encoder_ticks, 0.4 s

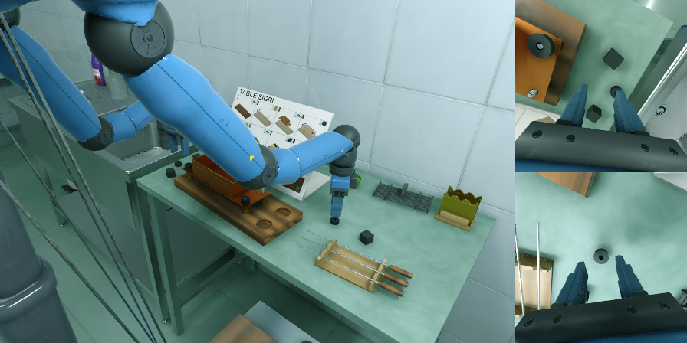R joints 13 31 59 0 -90 53, 600 -341 61, 0 0 -100, 92 40 0, 44. L joints 5 21 81 0 -101 0, 559 258 89, 0 0 -100, -9 100 0, 42. Torso joints 830. Base. Camera -246 -651 704, 70 49 -51, 57 -82 0
2202,2398,2722,2047,1024,2649,44,2104,2281,2965,2046,898,2048,42,830,0,0,2048

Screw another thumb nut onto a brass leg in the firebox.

2201,2397,2723,2047,1024,2649,44,2126,2301,2923,2050,923,2415,42,830,0,0,2048
